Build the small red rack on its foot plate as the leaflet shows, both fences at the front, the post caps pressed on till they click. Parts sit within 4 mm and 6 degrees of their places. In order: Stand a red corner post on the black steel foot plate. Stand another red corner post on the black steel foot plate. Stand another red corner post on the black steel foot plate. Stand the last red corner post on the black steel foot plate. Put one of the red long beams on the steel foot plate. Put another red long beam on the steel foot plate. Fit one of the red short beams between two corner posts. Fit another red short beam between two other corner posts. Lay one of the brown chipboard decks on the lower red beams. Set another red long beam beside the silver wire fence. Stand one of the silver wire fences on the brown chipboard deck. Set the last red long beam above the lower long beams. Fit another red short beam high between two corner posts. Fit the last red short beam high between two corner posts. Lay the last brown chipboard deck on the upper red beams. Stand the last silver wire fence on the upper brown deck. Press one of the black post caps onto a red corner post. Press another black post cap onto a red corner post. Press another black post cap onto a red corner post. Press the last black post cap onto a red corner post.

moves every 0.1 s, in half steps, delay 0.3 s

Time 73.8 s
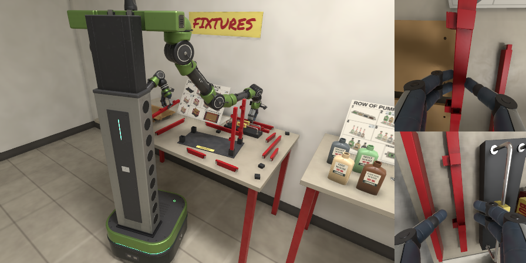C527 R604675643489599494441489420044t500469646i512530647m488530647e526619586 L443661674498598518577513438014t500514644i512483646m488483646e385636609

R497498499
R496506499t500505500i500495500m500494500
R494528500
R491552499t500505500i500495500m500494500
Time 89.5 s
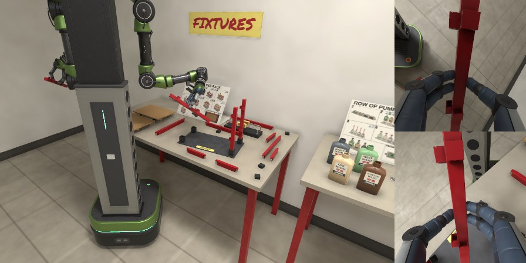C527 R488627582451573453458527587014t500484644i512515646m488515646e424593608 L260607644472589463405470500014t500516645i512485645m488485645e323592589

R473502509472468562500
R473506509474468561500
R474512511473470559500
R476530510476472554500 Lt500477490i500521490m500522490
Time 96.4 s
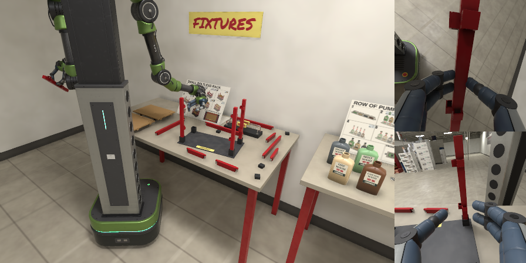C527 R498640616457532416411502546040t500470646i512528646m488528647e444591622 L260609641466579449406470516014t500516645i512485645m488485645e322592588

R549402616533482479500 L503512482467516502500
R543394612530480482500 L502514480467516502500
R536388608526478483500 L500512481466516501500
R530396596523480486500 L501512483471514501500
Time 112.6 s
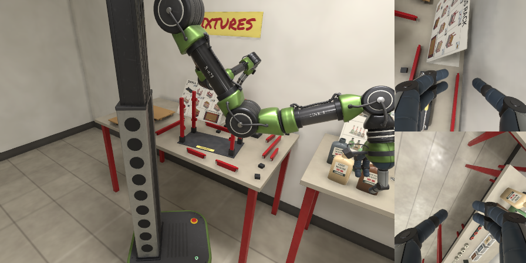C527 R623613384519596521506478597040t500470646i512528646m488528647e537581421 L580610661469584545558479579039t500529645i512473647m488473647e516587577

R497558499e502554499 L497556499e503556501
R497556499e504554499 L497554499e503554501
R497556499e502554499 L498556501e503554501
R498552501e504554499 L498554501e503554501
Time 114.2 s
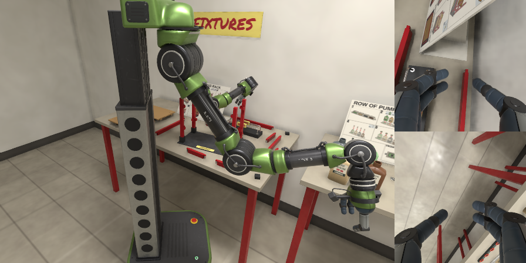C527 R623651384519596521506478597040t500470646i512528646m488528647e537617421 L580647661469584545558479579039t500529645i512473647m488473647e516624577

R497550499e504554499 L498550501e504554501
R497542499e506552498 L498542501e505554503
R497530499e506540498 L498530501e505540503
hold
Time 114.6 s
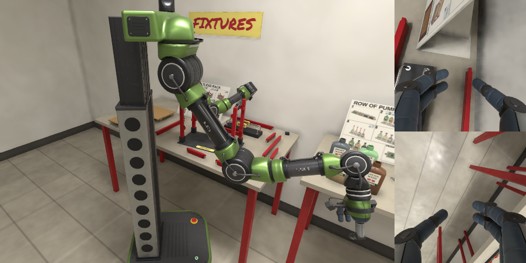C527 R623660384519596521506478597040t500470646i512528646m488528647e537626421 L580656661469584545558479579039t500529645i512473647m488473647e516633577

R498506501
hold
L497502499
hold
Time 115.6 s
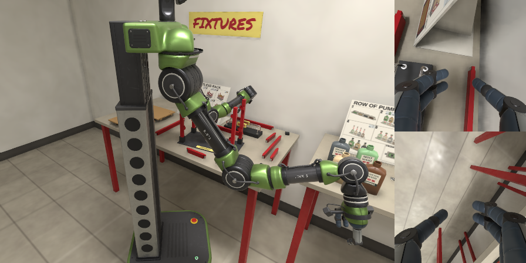C527 R623663384519596521506478597040t500470646i512528646m488528647e537631421 L580660661469584545558479579039t500529645i512473647m488473647e517638577

L611514497460512456500
L610520495458512455500
L596536496463512459500
L574554494470510468500
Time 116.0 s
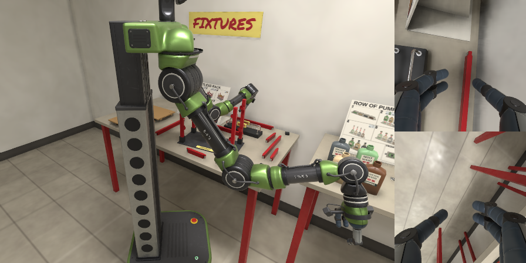C527 R623663384519596521506478597040t500470646i512528646m488528647e537631421 L593662660485593533559482579039t500529645i512473647m488473647e522633582

L545560496482506478500
L522554497
L508538497
hold
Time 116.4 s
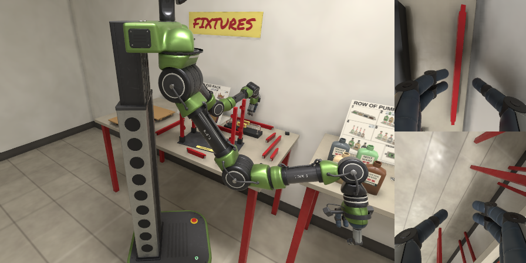C527 R623663384519596521506478597040t500470646i512528646m488528647e537631421 L609669659505599514560485579039t500529645i512473647m488473647e526629587

hold
Lt500502501
L499502503498500501500
hold
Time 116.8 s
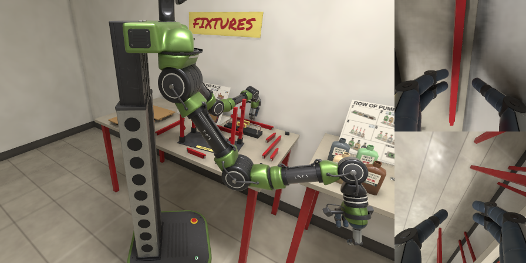C527 R623664384519596521506478597040t500470646i512528646m488528647e537631421 L611675658509599513560484578039t500528645i512473647m488473647e525629587

Lt500501500
hold
L496512499t500494500i500505500m500505500
L494536496
L494556494499500503500t500494500i500505500m500505500
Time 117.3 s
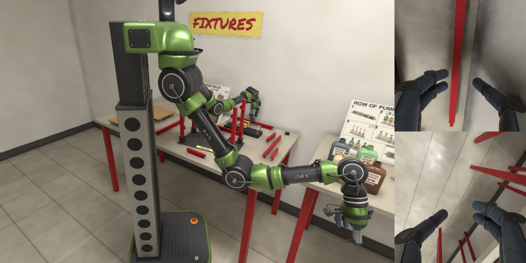C527 R623664384519596521506478597040t500470646i512528646m488528647e537631421 L611675659510599512560484578040t500529646i512473647m488473647e525629587

L494564494t500494500i500505500m500505500
L496552495t500494500i500505500m500505500
L497532497t500494500i500505500m500505500
Lt500494500i500505500m500505500
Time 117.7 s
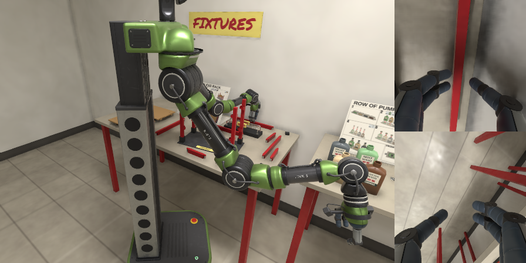C527 R623663384519596521506478597040t500470646i512528646m488528647e537631421 L611682658509599512560485579027t500522646i512478647m488478647e525630587

Lt500494500i500505500m500505500
Lt500494500i500505500m500505500
Lt500499499i500506500m500506500
Lt500488495i500508497m500508497
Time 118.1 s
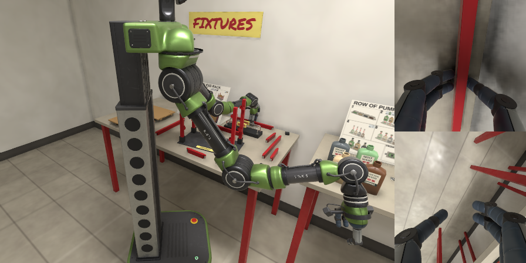C527 R623663384519596521506478597040t500470646i512528646m488528647e537631421 L610686658509599512560485579015t500516646i512484647m488484647e525630586

Lt500478489i500515493m500515493
L500498500t500470483i500521489m500521489
L500494500t500472484
L497482499i500522489m500522489
L497464499t500474486i500523489m500523489
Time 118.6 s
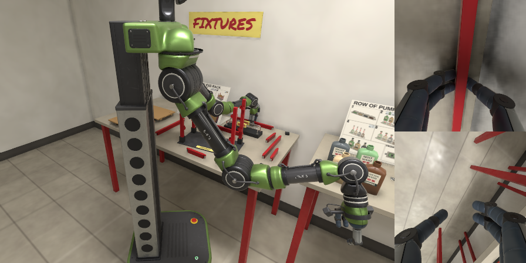C527 R623664384519596521506478597040t500470646i512528646m488528647e537631421 L610687658508599512560485579011t500513645i512486647m488486647e525630586

L498434501t500475486
L500398500
R499470498499502498500 L503378489496502501500
R503422497500504494500 L504378467490504508500
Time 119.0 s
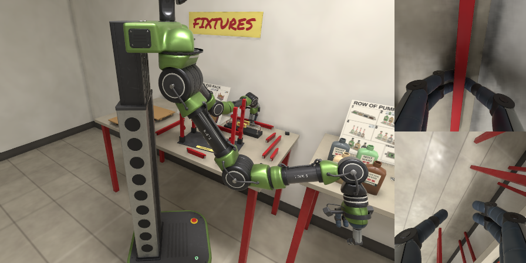C527 R623663384519596521506478597040t500470646i512528646m488528647e537631421 L610684658508599512560485579010t500512644i512485647m488485647e525630586

R508374497501506489500 L509390444483508512500
R509346497500508487500 L519402430477512518500
R511334496499508485500 L534410425470514523500
R515332493496506482500 L549416425465518526500
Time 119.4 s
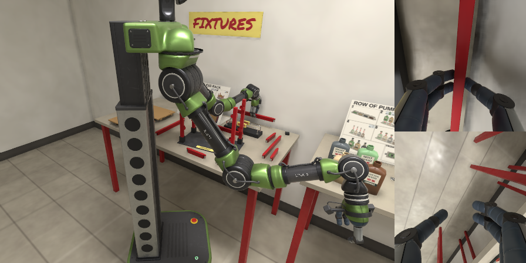C527 R624657384521596520506478597040t500470646i512528646m488528647e539630420 L611666655507599509561489578010t500512644i512485647m488485647e527628587

R518334492493504479500 L562420420461520530500
R523336492492502475500 L572422411461522530500
R528344495489502474500 L577428395465522528500
R530356501488500477500 L575436376473524526500
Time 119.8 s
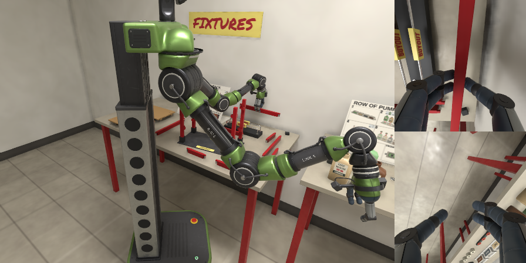C527 R626631383531594518508479597040t500470646i512528646m488528647e546623417 L617652643495600493568509573010t500512644i512485647m488485647e539617590

R530374509487500479500 L570448361482526523500t500476487i500524488
R530394522488500483500 L562458351491526518500
R530414532489500485500 L555468343496528514500
R527432544490498489500 L550476340499528509500
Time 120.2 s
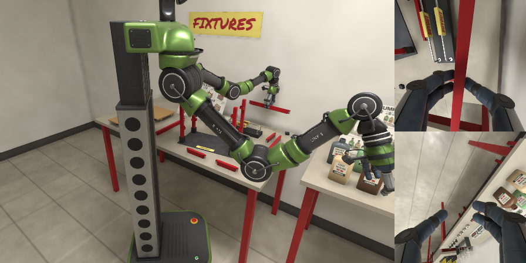C527 R632606382543589512507484598040t500470646i512528646m488528647e554614415 L629642626477595477573533560010t500512644i512485647m488485647e554598589

R523446551491498490500 L545484338500528506500
R519460559491498492500 L543488336503528503500
R515470558492498494500 L536492347503524501500
R513478553492500496500 L528492369504520499500
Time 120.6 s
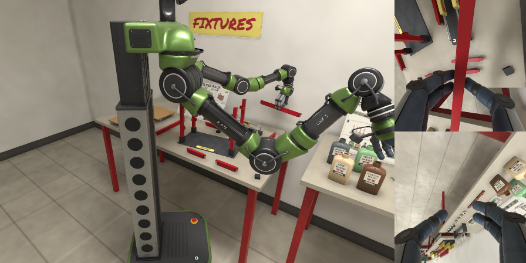C527 R637592387550586507505489599040t500470646i512528646m488528647e559609419 L638637601466592479578540548010t500512644i512485647m488485647e562592577

R507486540495500497500 L517494406502514499500
L508496447
L501496477500504500500
Lt500476488m500524488
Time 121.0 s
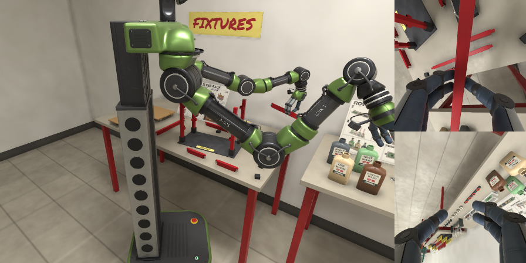C527 R640588396552585503504494600040t500470646i512528646m488528647e561608424 L644636577463592486584540538010t500512644i512485647m488485647e565590565

hold
R498498501
L496498501
hold
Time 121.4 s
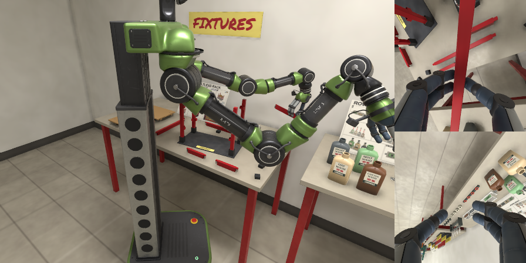C527 R640587398553585502504495600040t500470646i512528646m488528647e561608425 L645636573462592487585540535010t500512644i512485647m488485647e566589563

hold
R496496501
hold
hold
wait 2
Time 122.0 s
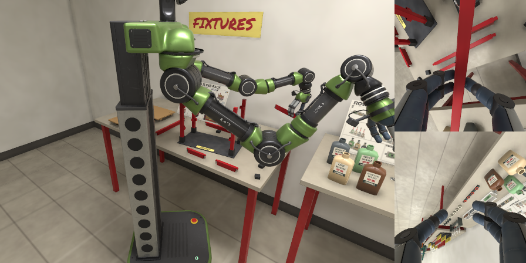C527 R640587398553585502504495600040t500470646i512528646m488528647e562608425 L645636573462592487585540535010t500512644i512485647m488485647e566589563

B499499505
B497497513
B495494523
R496496499499500498500 B493492531
B491490540
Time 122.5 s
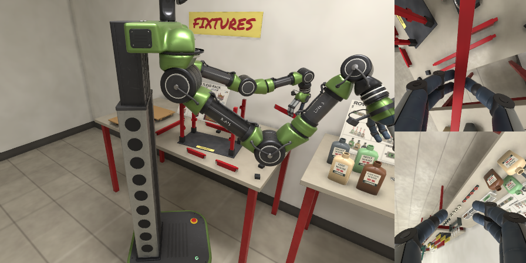C527 R642587401553585503502495600040t500470646i512528646m488528647e562608426 L644636575462592486584540537010t500512644i512485647m488485647e564589564

B489488548
B487486556
B486484563
R496498501 B485483568
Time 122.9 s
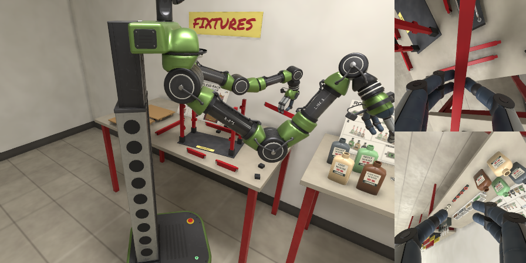C527 R648587418552585509491495599040t500470646i512528646m488528647e566608434 L630636591464592482579540546010t500512644i512485647m488485647e552589571

Lt500477489i500524488 B484482573
B483481576
B483479579
B483479581
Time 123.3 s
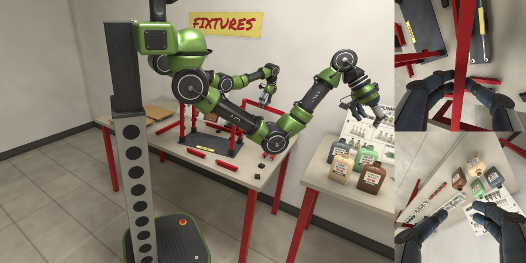C527 R654587449549585520471495596040t500470646i512528646m488528647e571608449 L601636615469592475568540561010t500512645i512485647m488485647e529589580

B483479582
B483480580
B483480578
B483481576
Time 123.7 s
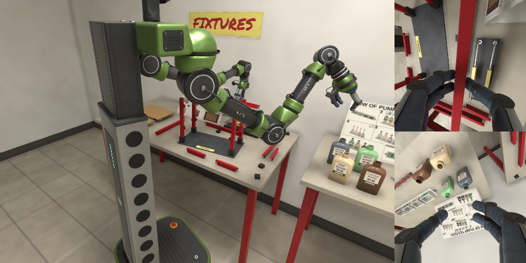C527 R653587487543585531449495586040t500470646i512528646m488528647e573608467 L562636636476592468551540576010t500512645i512486646m488486646e500589584

B484482572
B486483567
B487485560
B488487554
